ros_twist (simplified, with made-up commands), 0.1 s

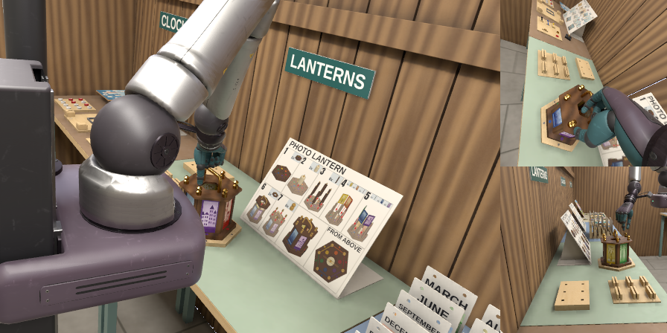R 349 396 193, 3 5 -100, 49 87 5, 19, tips 14 23 124, 15 70 125, 6 44 68, -9 40 61, -21 40 56. Base. Camera -83 -518 646, 50 78 -37, 87 -47 16

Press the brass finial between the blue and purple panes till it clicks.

twist: {linear: {x: -0.002, y: -0.002, z: 0.194}, angular: {x: 0.00, y: 0.00, z: 0.00}}
gripper: {position: 0.018}
thumb: {thumb_x: 0.000, thumb_y: 0.000, thumb_z: 0.000}
index: {index_x: 0.000, index_y: 0.000, index_z: 0.000}
middle: {middle_x: 0.000, middle_y: -0.001, middle_z: 0.015}
ring: {ring_x: -0.005, ring_y: 0.005, ring_z: 0.017}
little: {little_x: -0.004, little_y: -0.003, little_z: 0.013}
cmd_vel: {linear: {x: 0.000, y: 0.000}, angular: {z: 0.00}}
